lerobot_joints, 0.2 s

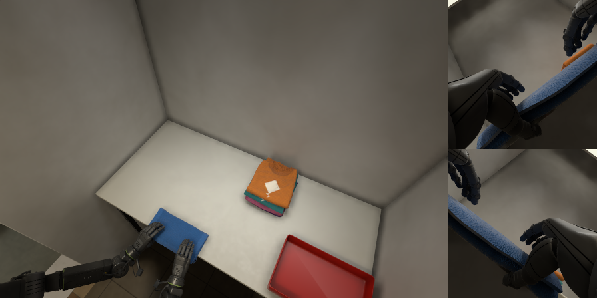R joints 25 25 -78 73 -92 -59 137, 529 -68 7, 86 21 -47, 45 11 88, 61, tips 13 3 105, 18 76 105, 4 78 105, -11 77 102, -23 76 91. L joints 8 18 -49 73 -119 -42 142, 528 69 7, 86 -21 -47, -46 12 -88, 61, tips 13 -4 105, 18 -76 106, 3 -78 105, -11 -77 103, -23 -77 91. Torso joints 780. Base. Camera 351 -370 1069, 54 31 -78, 49 -87 -1
{"right_j1.pos": 24.6, "right_j2.pos": 25.4, "right_j3.pos": -78.3, "right_j4.pos": 72.5, "right_j5.pos": -92.1, "right_j6.pos": -58.7, "right_j7.pos": 136.8, "right_grip.pos": 76, "right_thumb_x.pos": 13.0, "right_thumb_y.pos": 3.1, "right_thumb_z.pos": 104.8, "right_index_x.pos": 17.6, "right_index_y.pos": 75.6, "right_index_z.pos": 105.4, "right_middle_x.pos": 3.7, "right_middle_y.pos": 77.8, "right_middle_z.pos": 105.0, "right_ring_x.pos": -10.6, "right_ring_y.pos": 76.5, "right_ring_z.pos": 102.2, "right_little_x.pos": -23.1, "right_little_y.pos": 76.1, "right_little_z.pos": 91.3, "left_j1.pos": 8.4, "left_j2.pos": 18.4, "left_j3.pos": -48.5, "left_j4.pos": 73.2, "left_j5.pos": -118.9, "left_j6.pos": -41.6, "left_j7.pos": 142.4, "left_grip.pos": 75, "left_thumb_x.pos": 12.5, "left_thumb_y.pos": -4.0, "left_thumb_z.pos": 104.7, "left_index_x.pos": 17.8, "left_index_y.pos": -76.3, "left_index_z.pos": 105.6, "left_middle_x.pos": 3.4, "left_middle_y.pos": -78.1, "left_middle_z.pos": 105.2, "left_ring_x.pos": -10.6, "left_ring_y.pos": -76.6, "left_ring_z.pos": 102.6, "left_little_x.pos": -23.5, "left_little_y.pos": -76.7, "left_little_z.pos": 91.2, "t1.pos": 780.2, "forward.pos": 0.0, "left.pos": 0.0, "turn_left.pos": 0.0}

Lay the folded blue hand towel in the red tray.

{"right_j1.pos": 23.8, "right_j2.pos": 26.6, "right_j3.pos": -78.0, "right_j4.pos": 75.3, "right_j5.pos": -91.7, "right_j6.pos": -59.0, "right_j7.pos": 135.2, "right_grip.pos": 66, "right_thumb_x.pos": 13.0, "right_thumb_y.pos": 7.1, "right_thumb_z.pos": 104.3, "right_index_x.pos": 17.6, "right_index_y.pos": 71.5, "right_index_z.pos": 105.0, "right_middle_x.pos": 3.7, "right_middle_y.pos": 71.8, "right_middle_z.pos": 105.1, "right_ring_x.pos": -10.6, "right_ring_y.pos": 71.5, "right_ring_z.pos": 102.2, "right_little_x.pos": -23.1, "right_little_y.pos": 71.1, "right_little_z.pos": 91.7, "left_j1.pos": 6.8, "left_j2.pos": 19.2, "left_j3.pos": -48.0, "left_j4.pos": 76.0, "left_j5.pos": -118.3, "left_j6.pos": -41.1, "left_j7.pos": 140.8, "left_grip.pos": 66, "left_thumb_x.pos": 12.6, "left_thumb_y.pos": -7.7, "left_thumb_z.pos": 104.8, "left_index_x.pos": 17.7, "left_index_y.pos": -72.3, "left_index_z.pos": 105.7, "left_middle_x.pos": 3.4, "left_middle_y.pos": -73.5, "left_middle_z.pos": 105.2, "left_ring_x.pos": -10.6, "left_ring_y.pos": -73.9, "left_ring_z.pos": 102.6, "left_little_x.pos": -23.5, "left_little_y.pos": -71.1, "left_little_z.pos": 91.7, "t1.pos": 780.2, "forward.pos": 0.2, "left.pos": 0.0, "turn_left.pos": 0.0}
